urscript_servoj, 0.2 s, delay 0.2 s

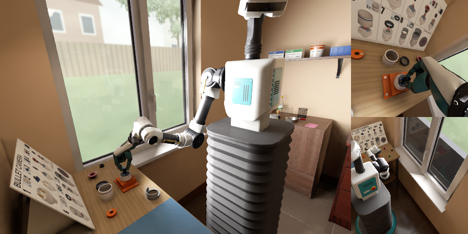R joints 12 11 106 -12 -87 38, 473 -351 83, 0 -1 -100, 77 -64 1, 3, tips 13 34 125, 17 59 126, 7 45 63, -10 43 56, -22 42 50. Torso joints 389. Base. Camera 742 326 520, -64 -72 -28, -74 68 -5
servoj([0.2042, 0.1977, 1.8442, -0.2145, -1.5226, 0.6599])
rq_move(246)
set_thumb([0.013, 0.034, 0.125])
set_index([0.017, 0.059, 0.126])
set_middle([0.007, 0.045, 0.063])
set_ring([-0.010, 0.043, 0.056])
set_little([-0.022, 0.042, 0.050])
set_torso([0.389])
set_base([0.000, 0.000, 0.0000])

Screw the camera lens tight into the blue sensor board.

servoj([0.1889, 0.2363, 1.8668, -0.1293, -1.4989, 0.5899])
rq_move(223)
set_thumb([0.015, 0.027, 0.125])
set_index([0.016, 0.066, 0.126])
set_middle([0.007, 0.043, 0.067])
set_ring([-0.010, 0.041, 0.060])
set_little([-0.022, 0.040, 0.054])
set_base([0.000, 0.000, 0.0001])
